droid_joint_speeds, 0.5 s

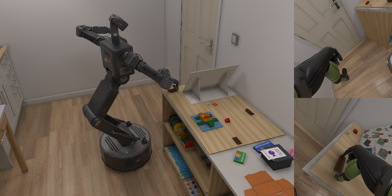R joints 48 65 -79 127 22 -69 80, 404 -248 29, 0 0 -100, 99 -11 0, 53, tips 15 0 124, 15 93 125, 6 43 74, -10 40 66, -21 39 59. L joints 62 125 -67 129 116 -45 -24, 279 423 231, 1 0 -100, -92 39 -1, 18, tips 17 -24 106, 17 -70 108, 7 -44 74, -10 -40 66, -21 -39 59. Torso joints 391. Base. Camera -734 -1775 1118, 42 74 -52, 85 -52 -5

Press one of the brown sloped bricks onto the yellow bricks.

[0.00, 0.00, 0.00, 0.00, 0.00, 0.00, 0.00, 0.59, 0.000, 0.021, 0.001, 0.000, -0.021, 0.000, 0.000, 0.000, 0.000, 0.000, 0.000, 0.000, 0.000, 0.000, 0.000, 0.00, 0.00, 0.00, 0.00, 0.00, 0.00, 0.00, 0.81, 0.000, 0.000, 0.000, 0.000, 0.000, 0.000, 0.000, 0.000, 0.000, 0.000, 0.000, 0.000, 0.000, 0.000, 0.000, 0.000, 0.000, 0.000, 0.000]
